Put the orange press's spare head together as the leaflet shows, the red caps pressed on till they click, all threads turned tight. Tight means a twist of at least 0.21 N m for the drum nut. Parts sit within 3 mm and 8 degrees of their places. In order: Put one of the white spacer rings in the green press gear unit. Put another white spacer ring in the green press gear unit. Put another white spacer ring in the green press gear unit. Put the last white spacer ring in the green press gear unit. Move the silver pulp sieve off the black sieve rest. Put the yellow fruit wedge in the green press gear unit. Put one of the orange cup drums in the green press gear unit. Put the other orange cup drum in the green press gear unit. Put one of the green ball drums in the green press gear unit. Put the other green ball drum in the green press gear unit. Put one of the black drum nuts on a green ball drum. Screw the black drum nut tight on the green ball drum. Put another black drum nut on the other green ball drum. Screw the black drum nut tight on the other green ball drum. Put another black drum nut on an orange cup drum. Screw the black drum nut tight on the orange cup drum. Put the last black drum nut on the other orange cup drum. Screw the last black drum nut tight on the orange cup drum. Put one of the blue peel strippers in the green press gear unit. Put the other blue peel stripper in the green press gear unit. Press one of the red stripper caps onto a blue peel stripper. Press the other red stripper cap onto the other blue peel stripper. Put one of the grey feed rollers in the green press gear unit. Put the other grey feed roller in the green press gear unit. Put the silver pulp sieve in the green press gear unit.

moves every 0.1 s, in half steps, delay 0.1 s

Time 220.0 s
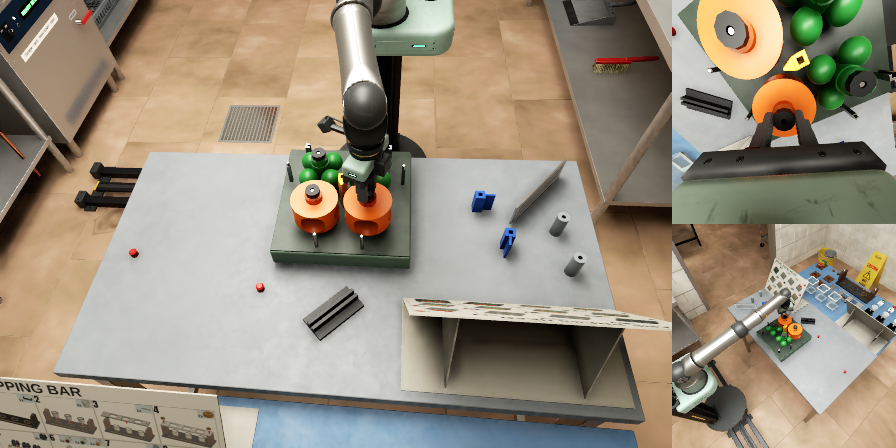C555 R503688401500600500564500576031e504634492

R500502500500610500500
R500502500499610499500
R500502500499610499500
R500502500501610499500
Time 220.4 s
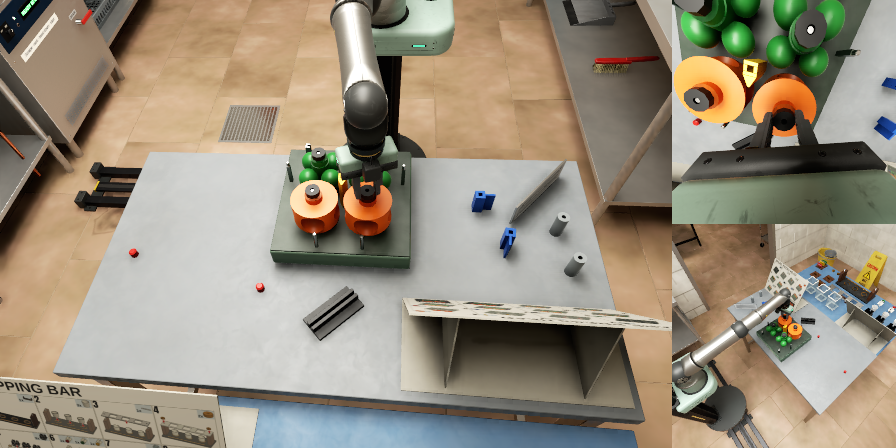C555 R503688401500600499600500503031e503632492

R501502499501610499500
R501500499500610500500
R501500499499612499500
R500500497499610499500
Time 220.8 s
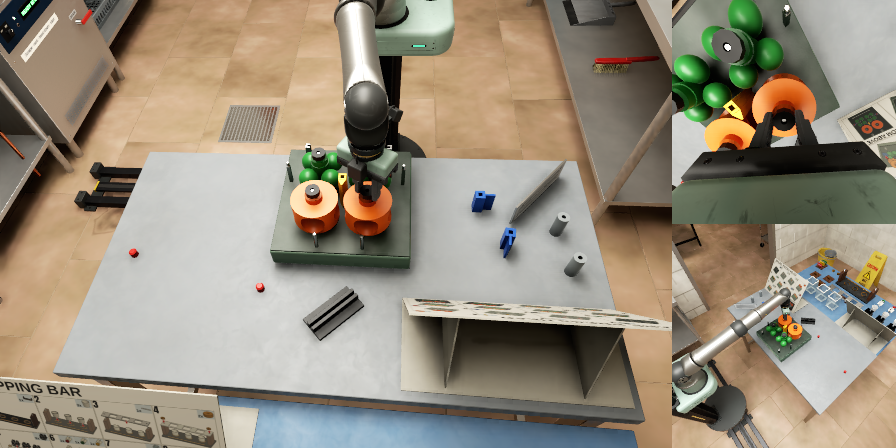C555 R503688401500600500568500427031e505632492

R499500499499610499500
R500500497499610499500
R500500497499610499500
R500500497499610499500e497504497
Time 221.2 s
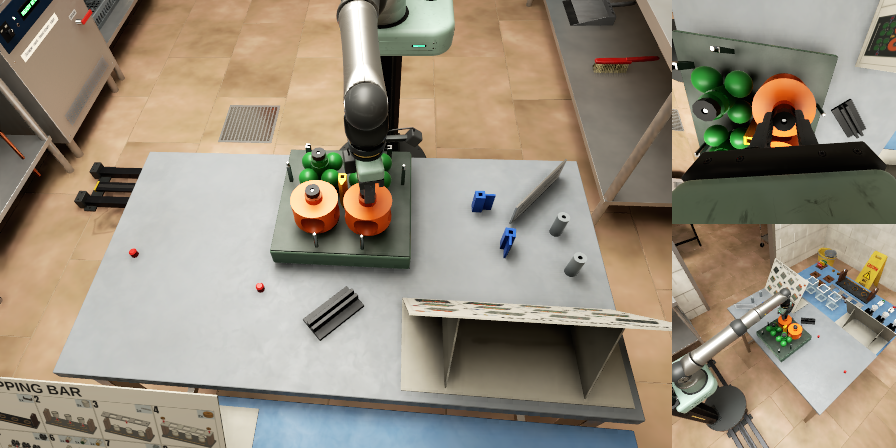C555 R503688401500600500501500400031e506632491

R499500499499610499500
R499500499499612499500
R499500499500606500500
R499500499500578500500
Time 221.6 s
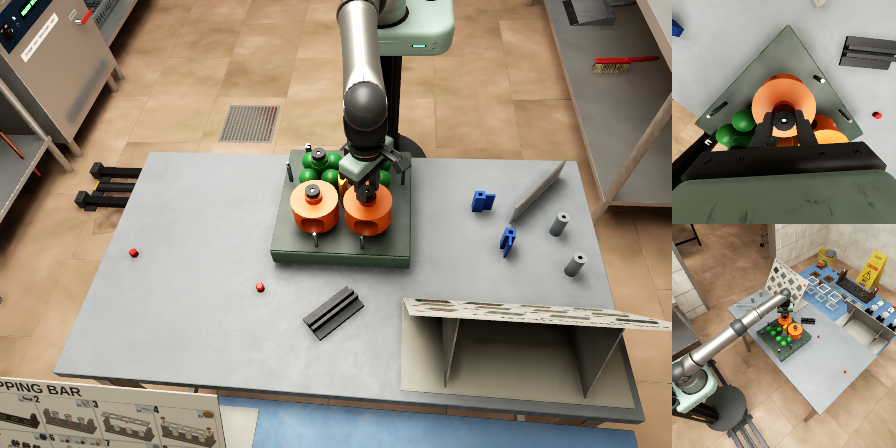C555 R503689401500600500420500439031e507633491

R499500499500550500510
R499500499500524500500
hold
R500500500500500500500
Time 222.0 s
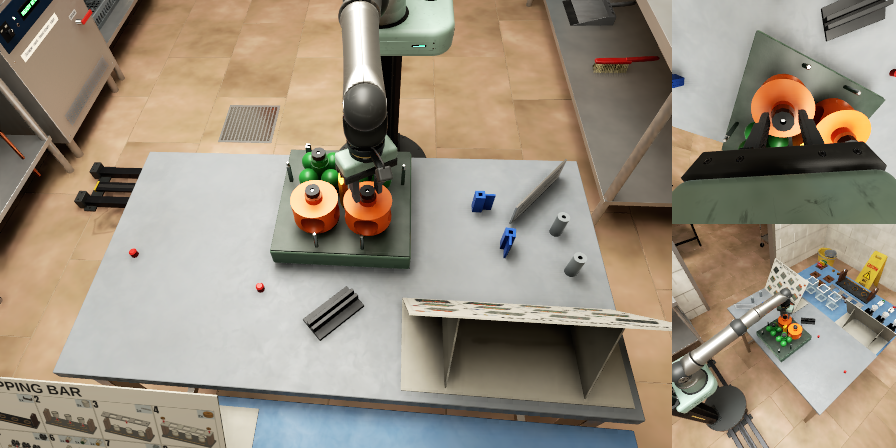C555 R503689400500600500409500459041e507633491

R500500500500492500500
R501500501500450500500
R500500503500406500500
R499500501500388500500
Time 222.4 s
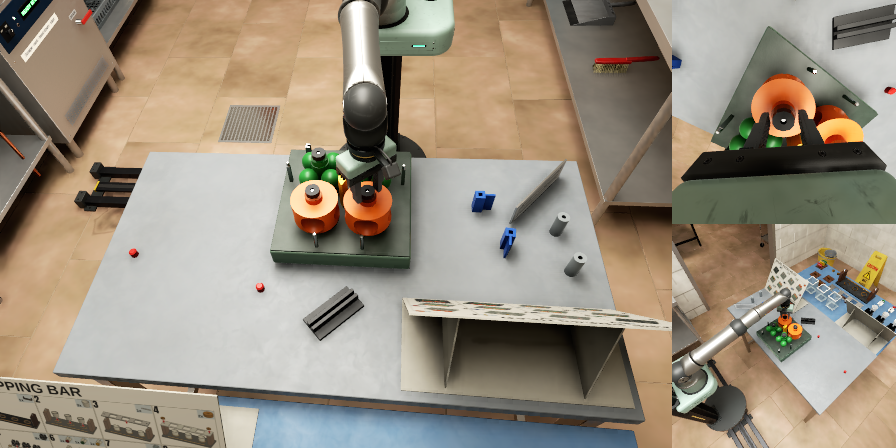C555 R503689401500600500430500429041e506632491

R500498500499384501500
R500500500500382500500
R500500500501384501500
R500502500501384501500
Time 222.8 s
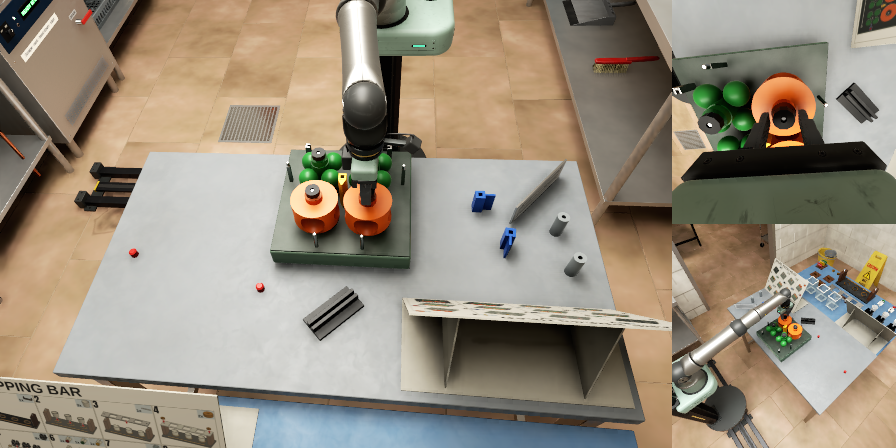C555 R503689401500600500511500401041e506633491

R501500501500384500500e490502502
R499500501500384500500
R499500499500382500500
R500500500500384500500
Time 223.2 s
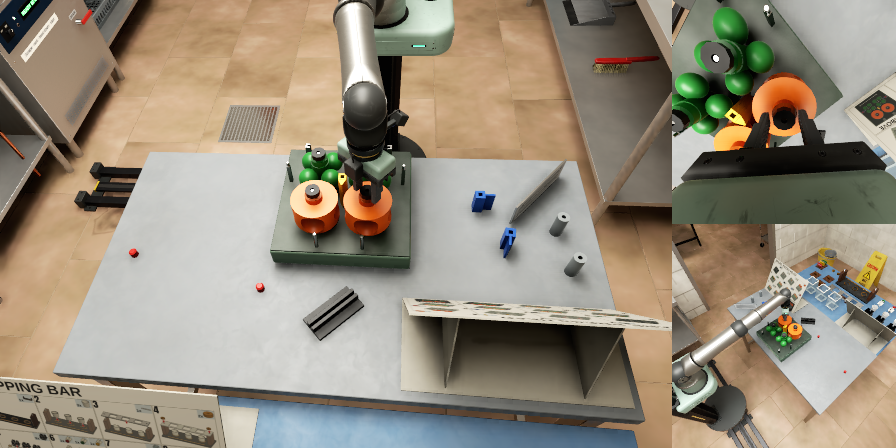C555 R503688401500600500585500447041e505634491

R501500501500384500500
R500500500499384501500
R500500500499384501500
R500500500501384501500
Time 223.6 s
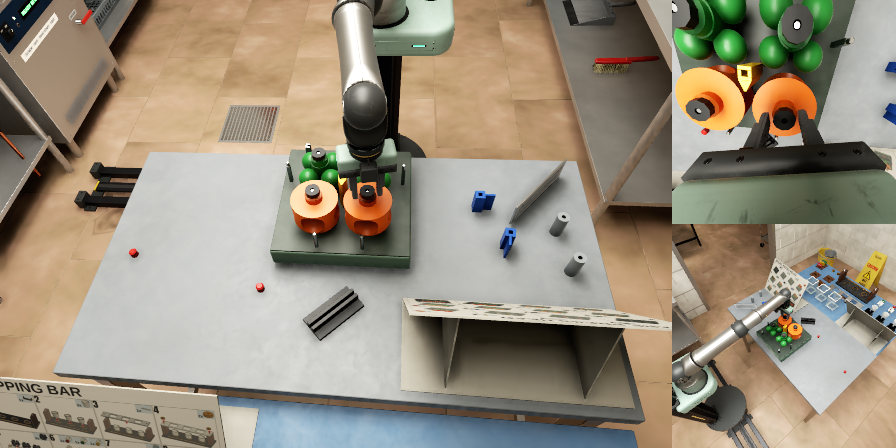C555 R503688401500600499598500521041e504633492

R500500500501384501500
R503500500500382500500
R500498500500384500500e493508502
R499500499500384500500
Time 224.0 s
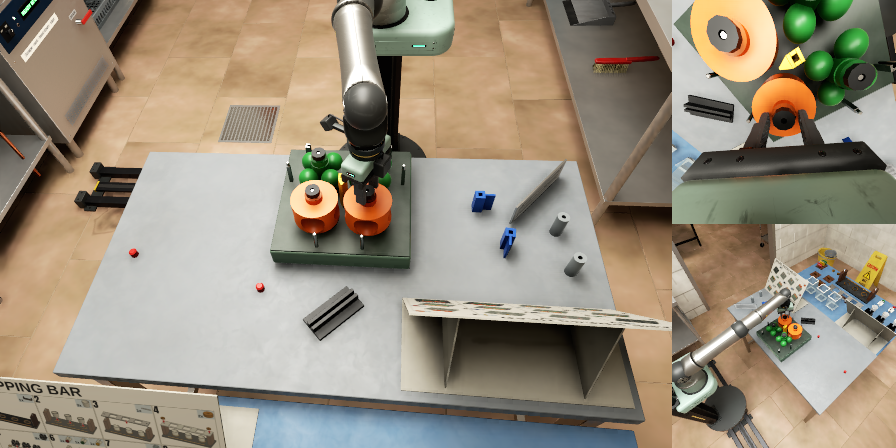C555 R503688401500600500544500590041e504634491

R499502499500384500500
R500500500499384501500
R500500500499384501500
R500500500500384500500
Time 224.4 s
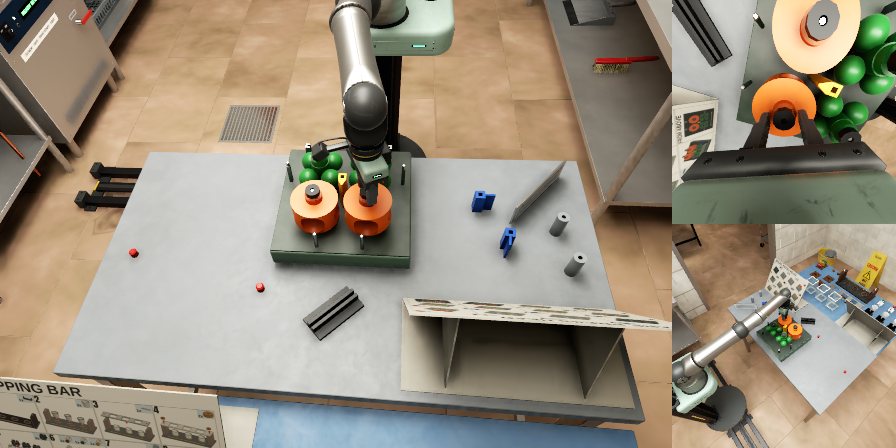C555 R503688401500600500458500591041e503635491

R500500500500388500500
R500500500500416500500
R500498500500450500479
R501500499500478500500
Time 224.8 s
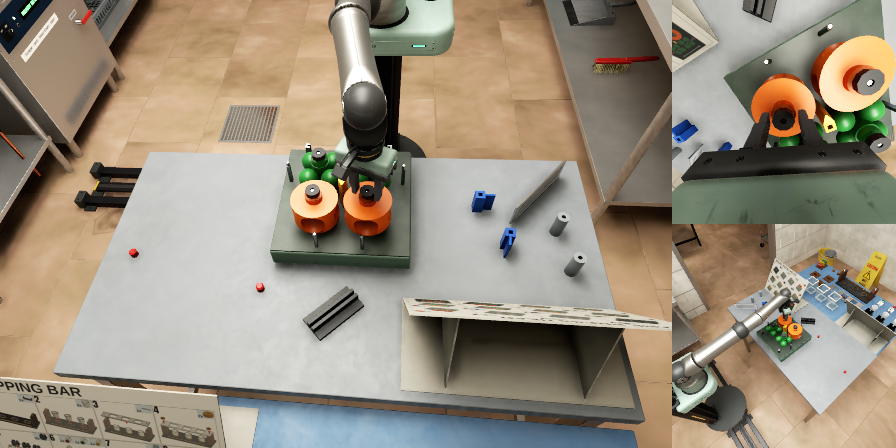C555 R503688401500600500408500538032e503636491

hold
hold
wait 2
R500500500500548500500
R500500500500598500500
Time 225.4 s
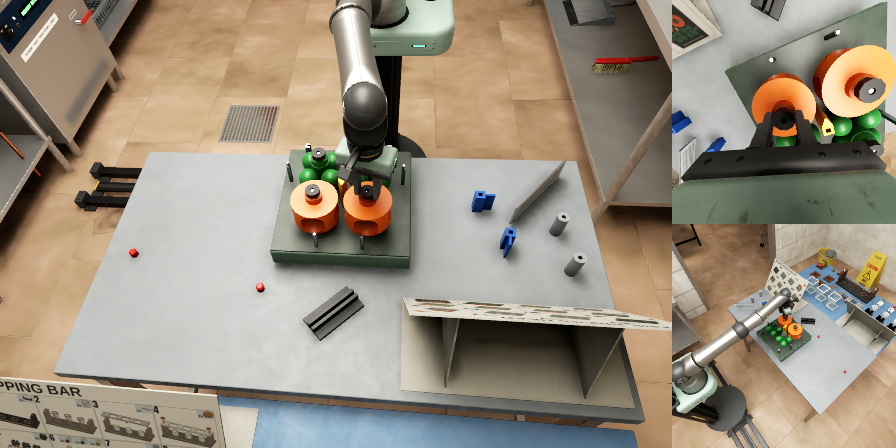C555 R503688401500600500407500536030e503636491

R500500500500616500500
R500500500500616500500e497500500
R500500500500616500500
R500500500500616500500
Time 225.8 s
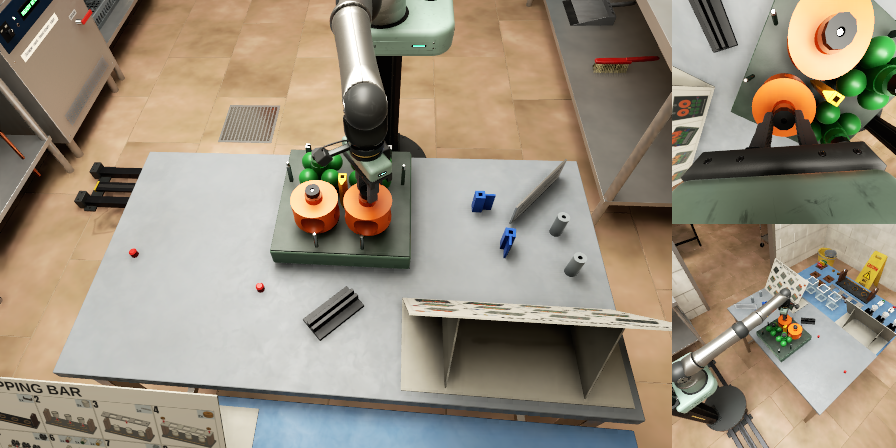C555 R503688401500600500472500596030e503635491

R500500500500618500500
R500500500500618500500
R500500500500616500500
R500500500499616499500
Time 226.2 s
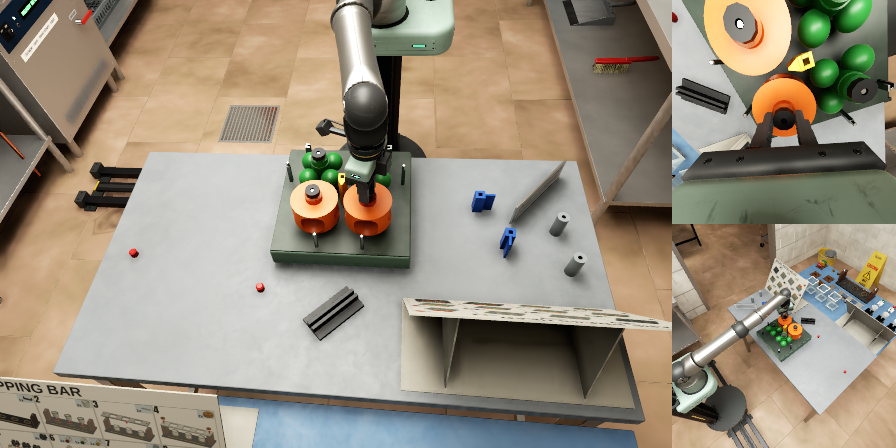C555 R503688401500600500549500587030e504634491

R500500500499616499500
R500500500500616500500
R500500500500616500500e501506496
R500500500500618500500
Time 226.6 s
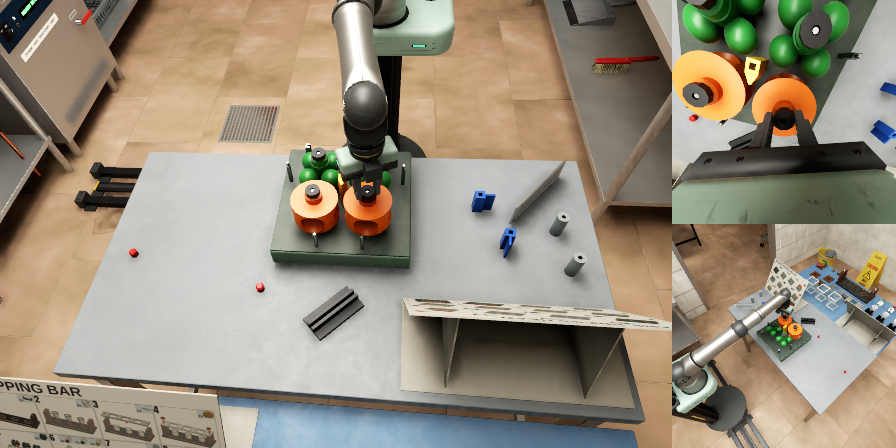C555 R503689401500600500598500517030e504633492

R499500499500616500500
R499500499499616499500
R499500499499618499500
R499500499499616499500
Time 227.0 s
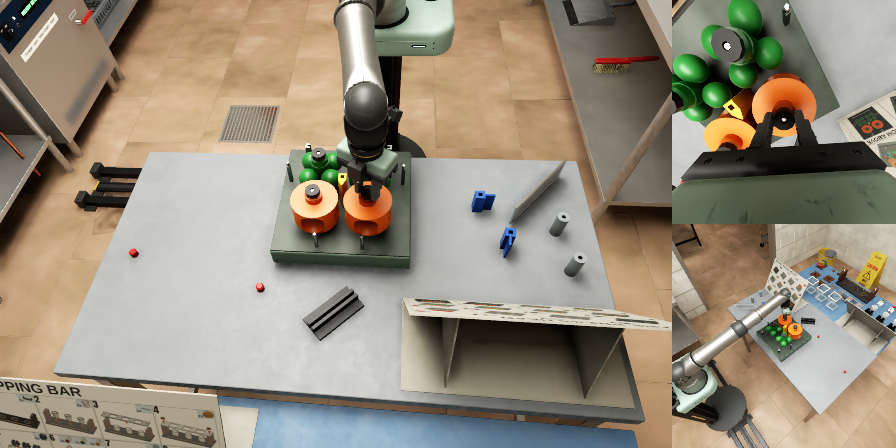C555 R503689401500600500575500434030e505633491

R499500499499616499500
R500500500499616499500
R500500500499616499500
R499500499499618499500
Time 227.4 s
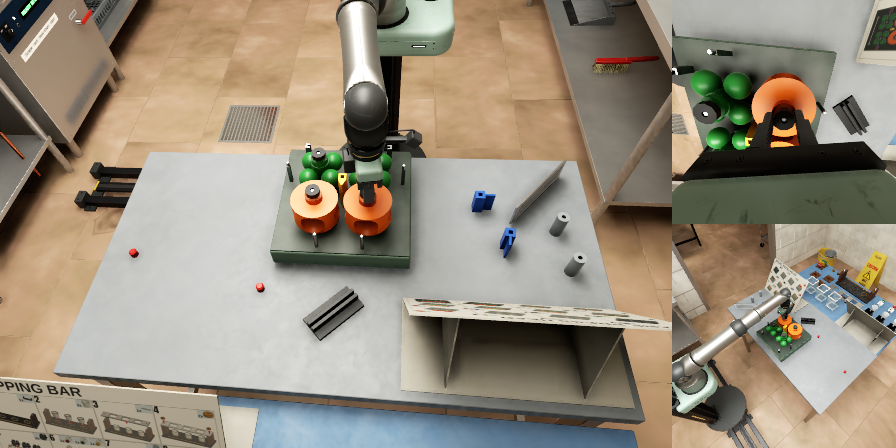C555 R503689401500600500496500400030e506633491

R499500499500618500500
R499500499500610500500
R500500500500582500500e493496504
R500500500500550500511
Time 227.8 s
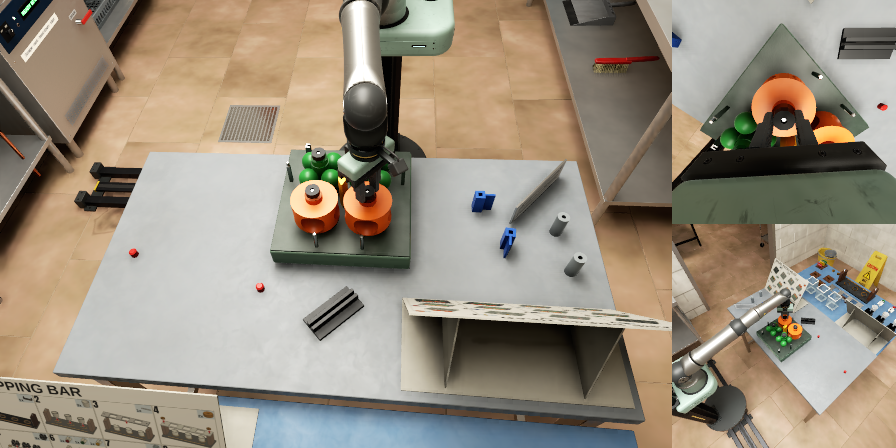C555 R503689401500600500416500445030e507632491

R500500500500524500500
R500500500
hold
R500500500500492500500
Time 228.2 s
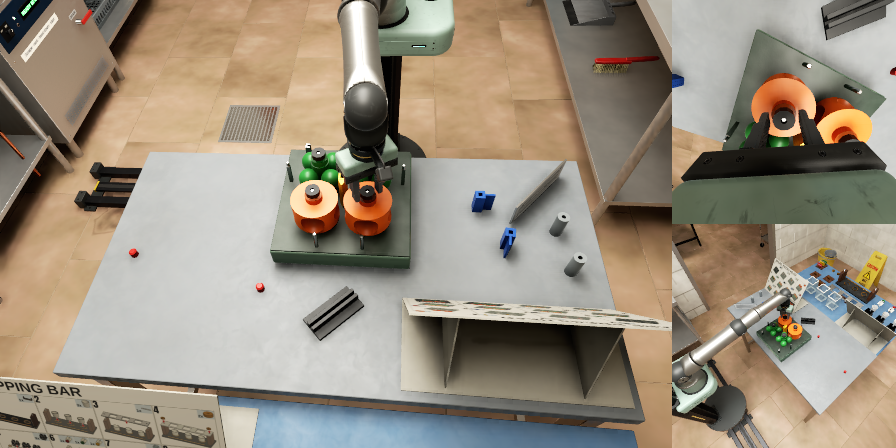C555 R503689401500600500409500460041e506633491

R500500500500450500500
R500500500500406500500
R500500500500386500500
R500500500500384500500
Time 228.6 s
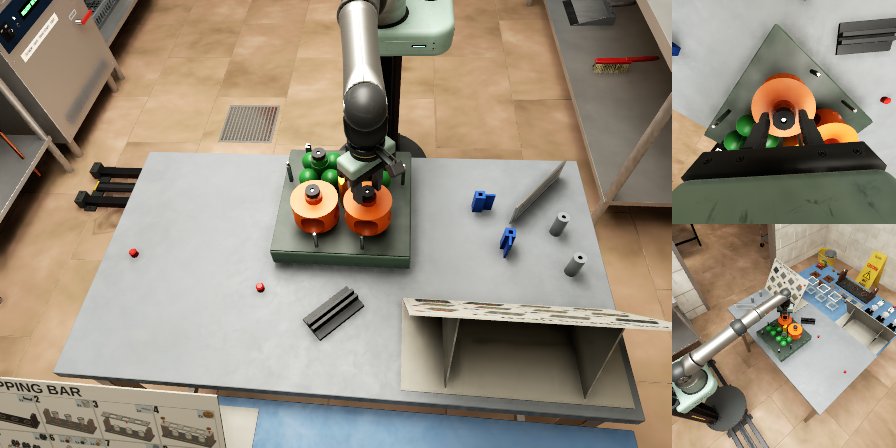C555 R503689401500600500438500422041e506633491

R500500500500384500500
R500500500500384500500
R500502500500384500500
R500502500500382500500
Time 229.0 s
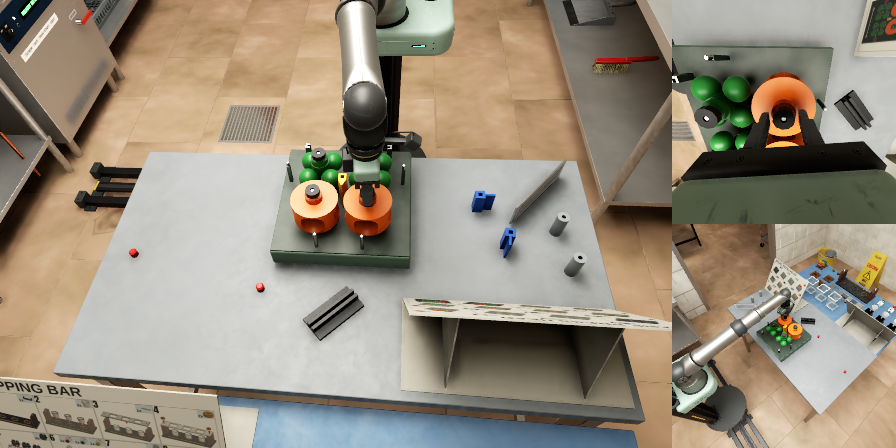C555 R503689401500600500511500401041e505633491

R500500500499384501500
R500500500499384501500
R499500501501382501500
R500500500501384501500
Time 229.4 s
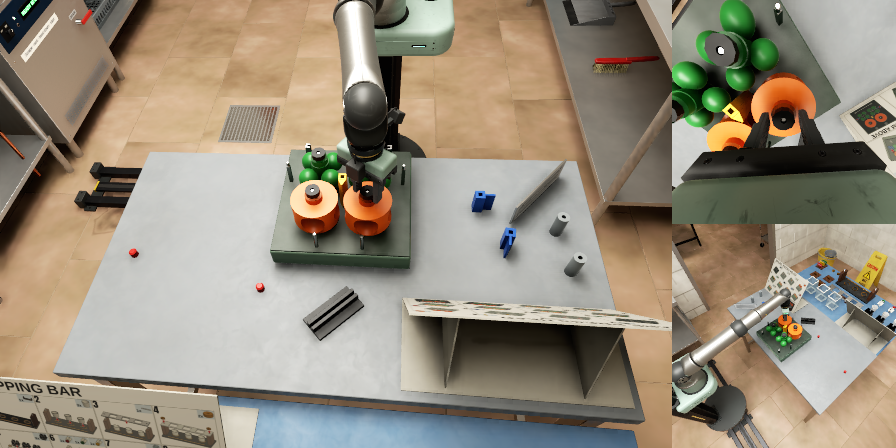C555 R503689401500600499584499446041e504632492

R501500499500384500500e494508500
R499498501500384500500
R500502500500384500500
R503500500499382501500
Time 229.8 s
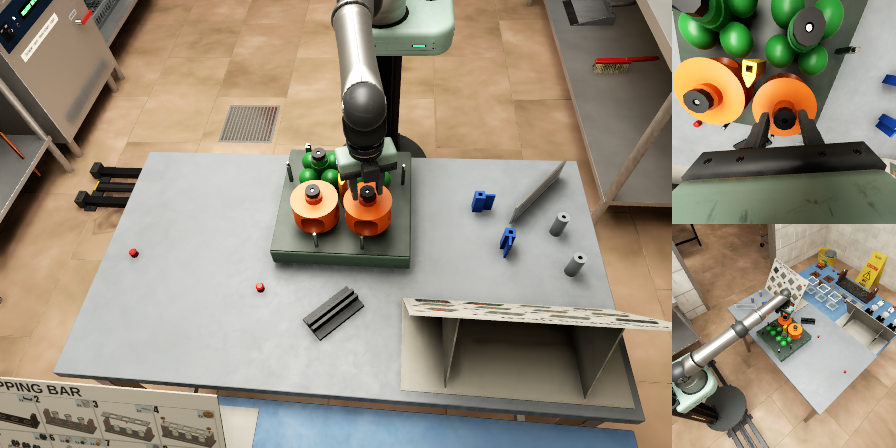C555 R503689401501600500595500532041e504634491

R500500500499382501500
R497498500501384501500
R499500499501384501500
R503502500500384500500
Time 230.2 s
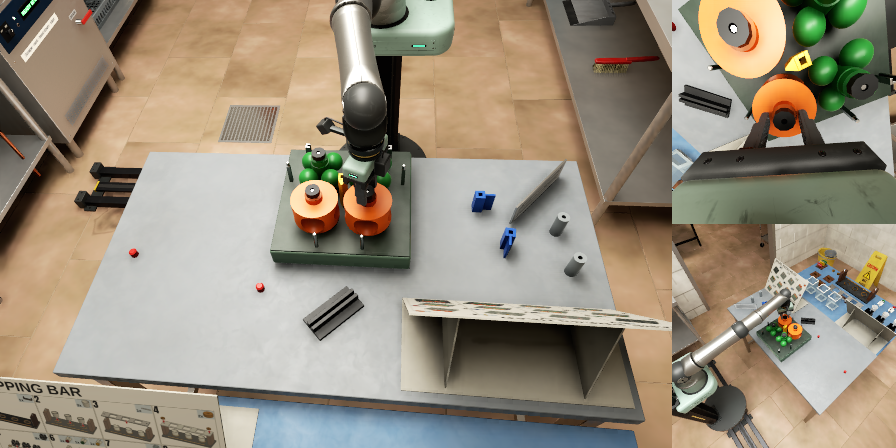C555 R503689401500600500524500597041e504635491

R501500501500384500500
R500500500499384501500e489502500
R501500499499384501500
R497500500500388500500
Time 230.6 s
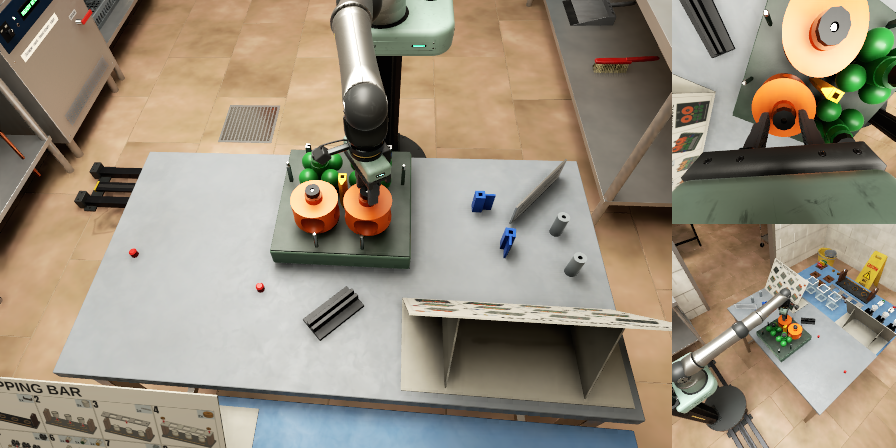C555 R503689401500600500439500580041e502635491

R500500500500418500500
R501500499500450500479
R500498500500476500500
R500500500
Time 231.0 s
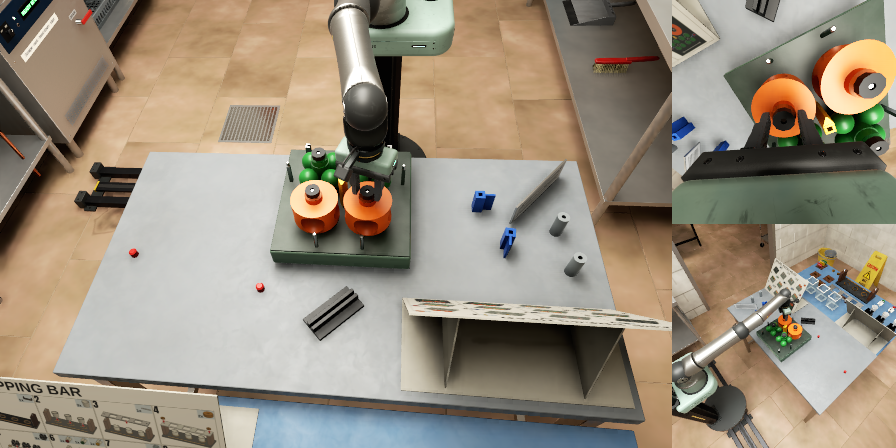C555 R503689401500600500408500538030e502636491

hold
hold
hold
R500500500500550500500
R500500500500600500500
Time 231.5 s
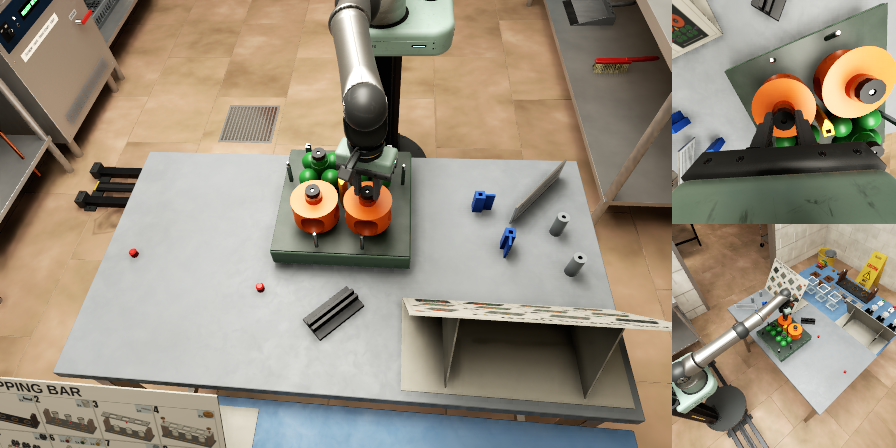C555 R503689401500600500407500536029e502636491

R500500500500614500500
R500500500500616500500
R500500500500616500500
R500500500499618499500
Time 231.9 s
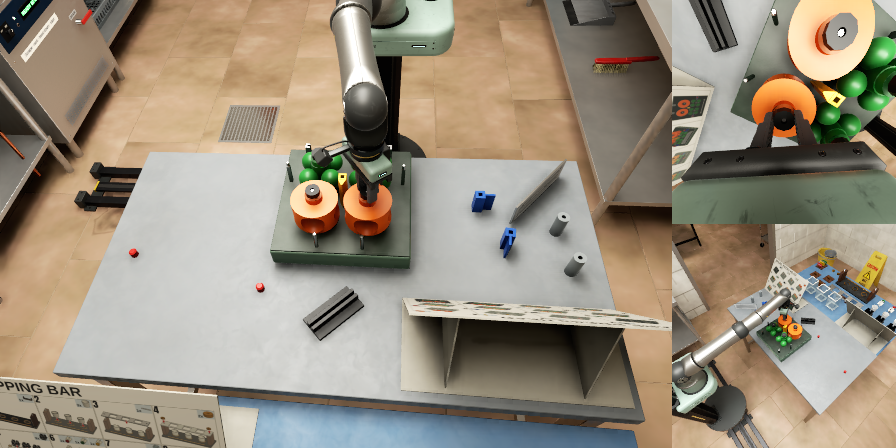C555 R503689401500600500473500596029e504635491

R500500500499618499500e493498499
R500500500499616499500
R500500500499616499500
R500500500499616499500
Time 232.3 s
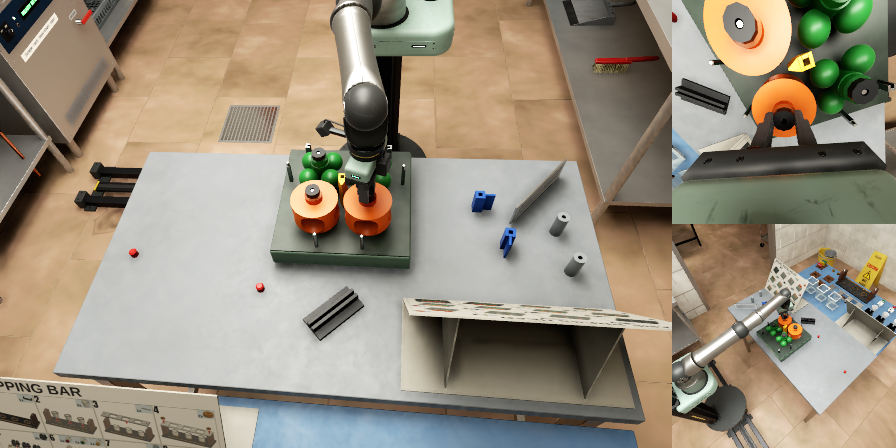C555 R503689401500600500548500588029e503635491

R500500500499616499500
R499500499500616500500
R499500499500618500500
R499500499500618500500
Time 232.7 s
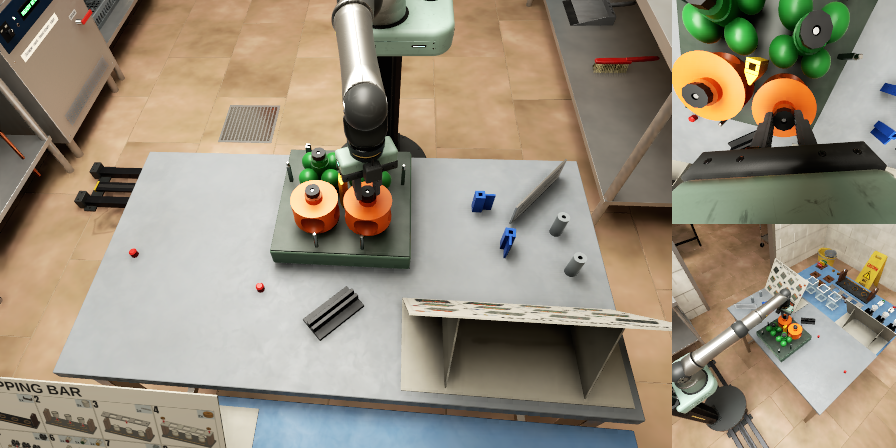C555 R503689401500600500600500506029e504634491

R499500499500616500500
R499500499499616499500e496498499
R499500499499618499500
R499500499499618499500
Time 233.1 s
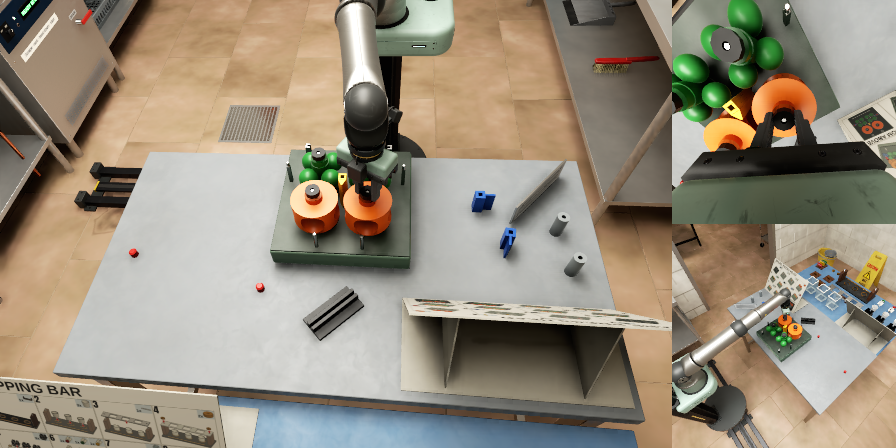C555 R503689401500600500568500426029e505633491

R499500499499616499500
R499500499499616499500
R499500499499616499500
R499500499499618499500
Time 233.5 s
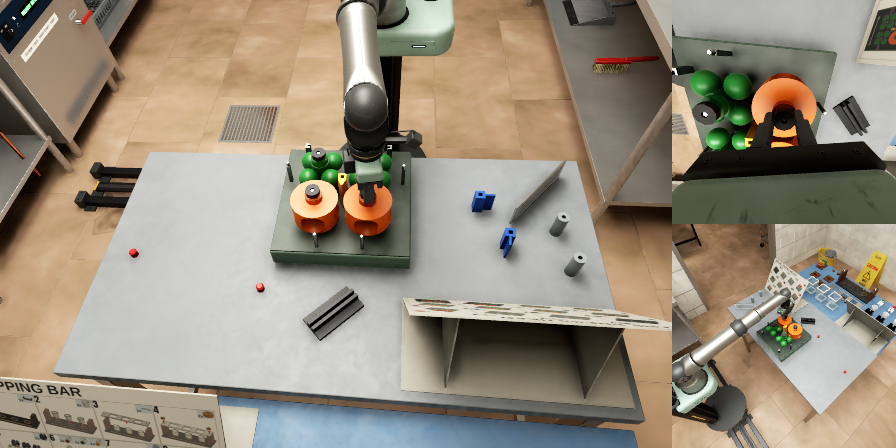C555 R503689401500600500485500401029e506633491

R499500499499618499500
R499500499500610500500
R499500499500582500500
R500500500500550500512e492494506
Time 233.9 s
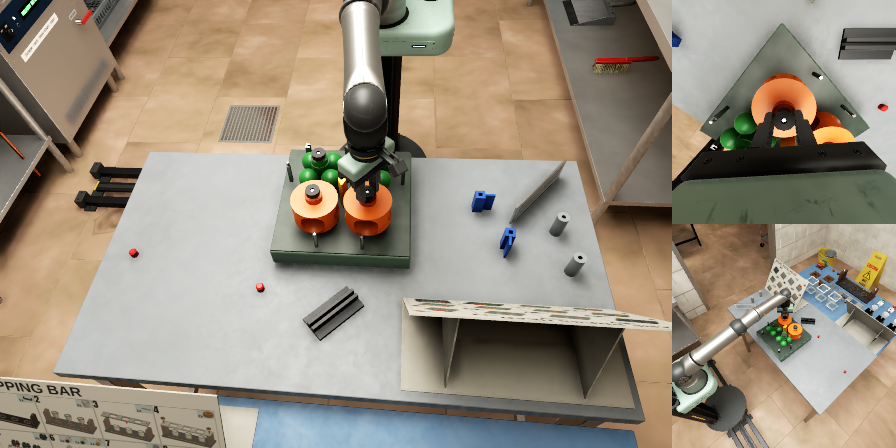C555 R503689401500600500416500445029e508633491

R500500500500524500500
hold
R500500500
R499500501500492500500
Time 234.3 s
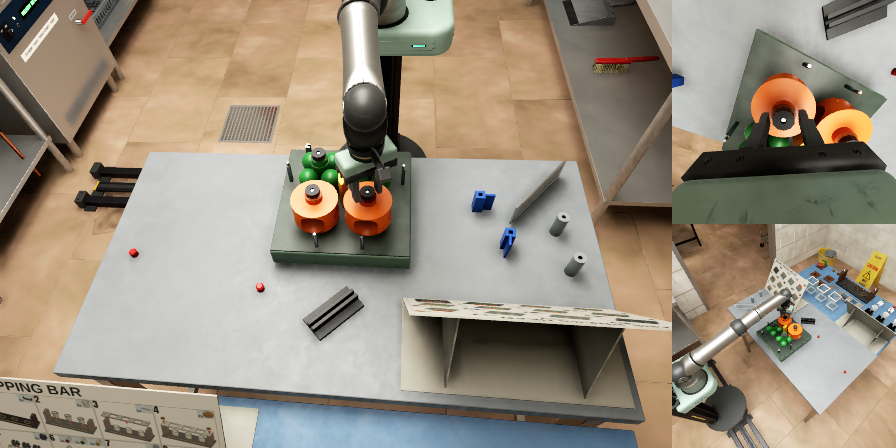C555 R503689401500600500409500459041e507633491

R499500499499450501500
R500500500499406501500
R500500500500388500500
R500498500500384500500
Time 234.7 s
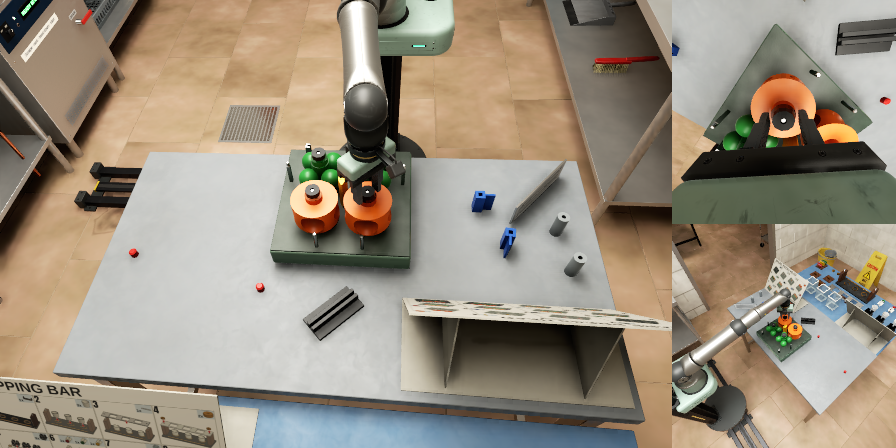C555 R503689401500600499430499429041e506632492

R501500499500382500500
R500500500500384500500
R500502500501384501500
R501500501501382501500
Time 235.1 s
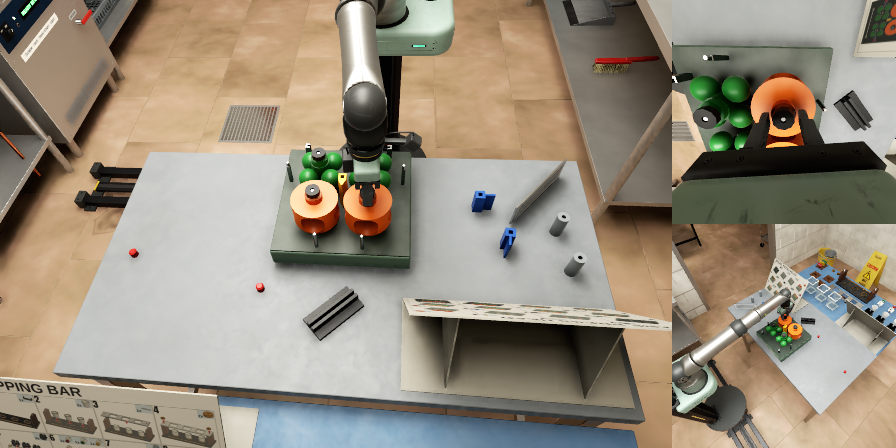C555 R503689401500600499522499402041e505633491

R501500501500382500500
R499500501500384500500
R500500500500384500500e492508500
R500500500500384500500
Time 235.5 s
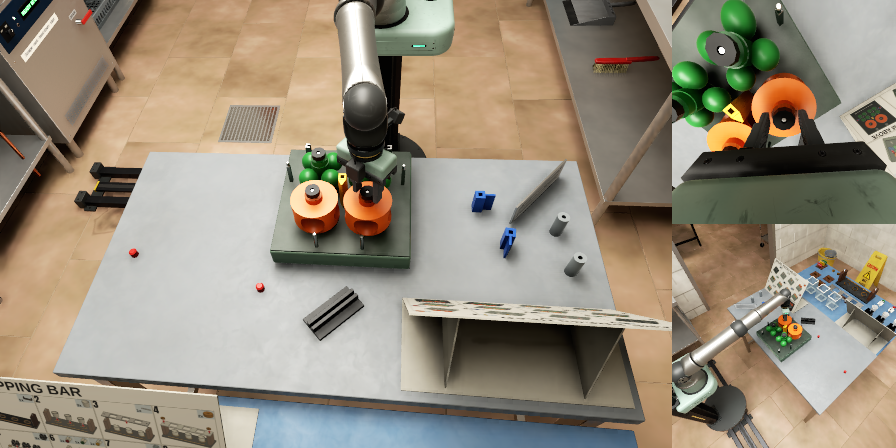C555 R503689401500600500584500446041e505633492

R497502500500384500500
R500500500499384501500
R501500499499384501500
R500498500501384501500
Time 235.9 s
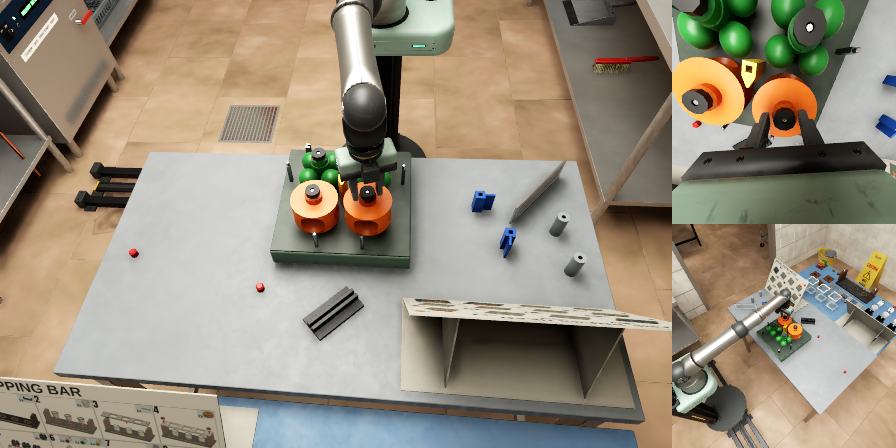C555 R503689401500600499595500532041e503634492

R500500500501384501500
R500502500499384501500
R500500500499384501500
R500500500500384500500
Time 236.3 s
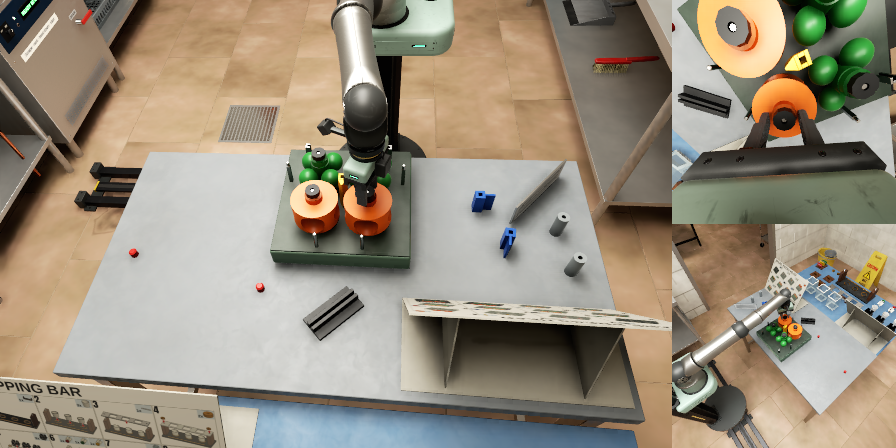C555 R503689401500600499535501594041e503634491

R501500499500382500500
R499500501500382500500e494508497
R500500500500384500500
R499502499499390501500
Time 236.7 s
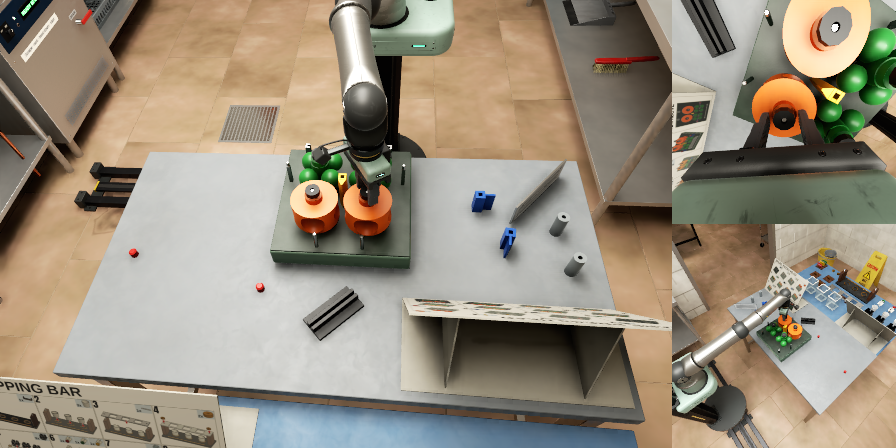C555 R503689401500600500448500586041e502635491

R500498500499418501500
R500498500500450500479
R501500499500476500500
hold
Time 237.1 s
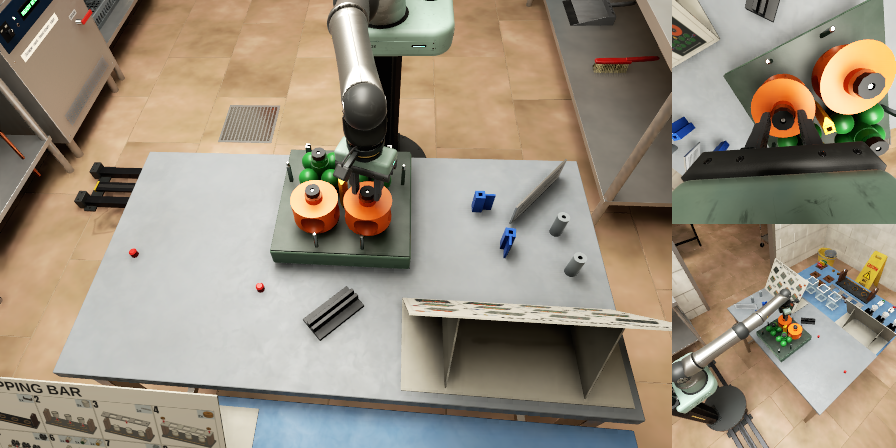C555 R503689401500600499408501538030e502636491

hold
hold
hold
R500502500500546500500
R500502500500592500500
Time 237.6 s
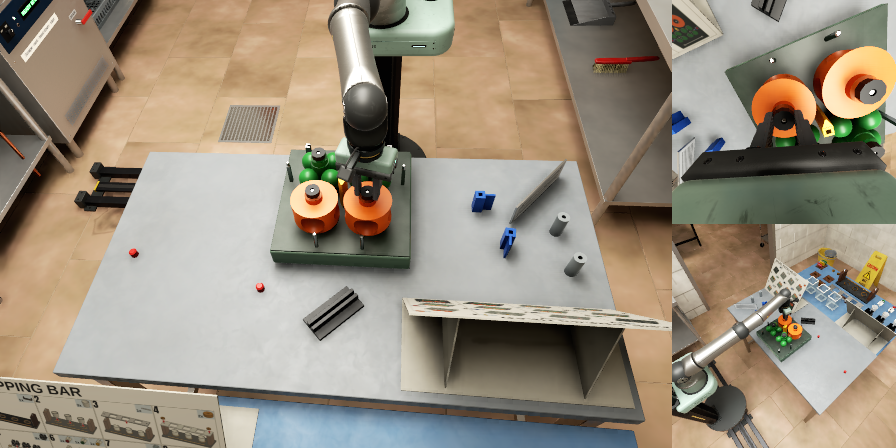C555 R503689401500600499412500548029e502635491

R500502500500608500500
R500502500501608499500
R500502500501608499500
R500502500500606500500e494500503
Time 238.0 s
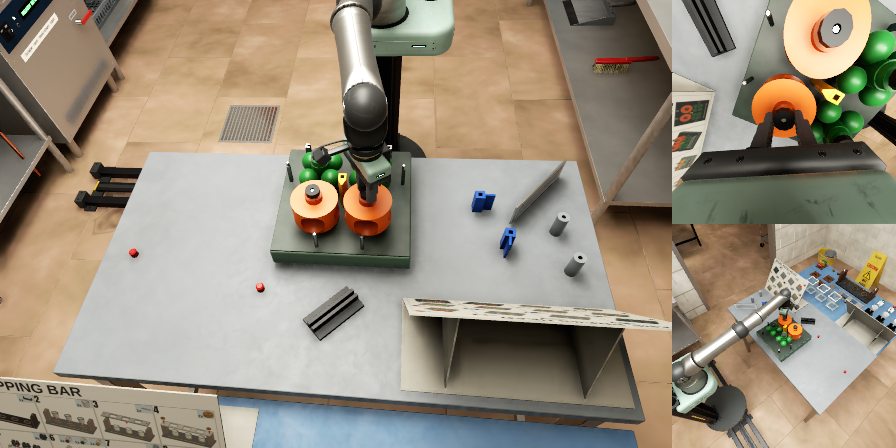C555 R503689401500600500466500594029e503635491

R500502500500606500500
R500502500499608499500
R501502499499608499500
R501502499499608499500
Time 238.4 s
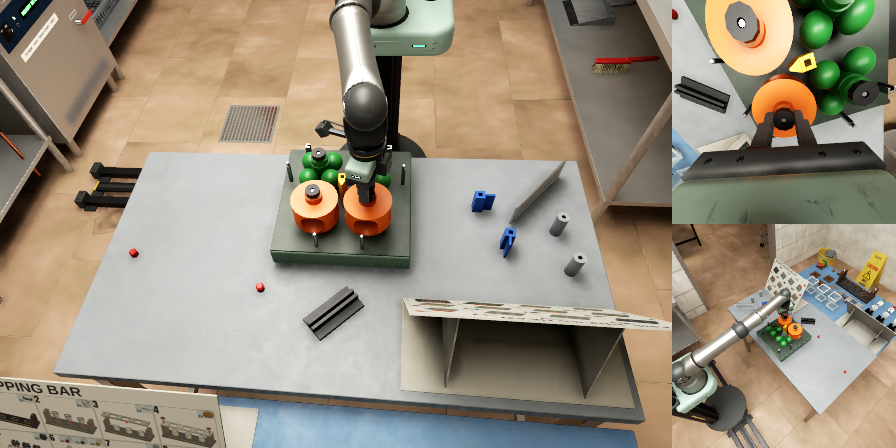C555 R503689401500600500546500589029e503634491

R501502499500608500500
R501502499499608499500
R500502497499608499500
R500502497499608499500
